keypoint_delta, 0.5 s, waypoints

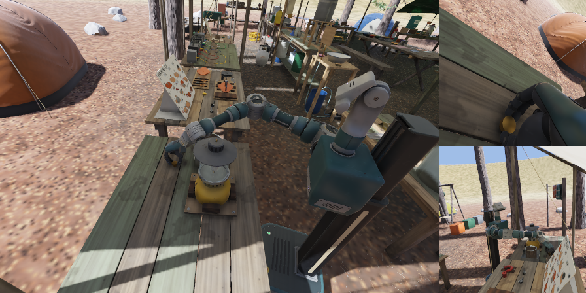R -171 675 708, 0 100 1, -97 0 24, 23, tips 15 26 124, 24 64 125, 7 63 125, -10 40 66, -21 39 59. Camera 1441, 5 62 78, 100 -8 0

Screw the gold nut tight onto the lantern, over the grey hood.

R501479502482501500514501492t501514496i499493498m500495498r500500495l501501496
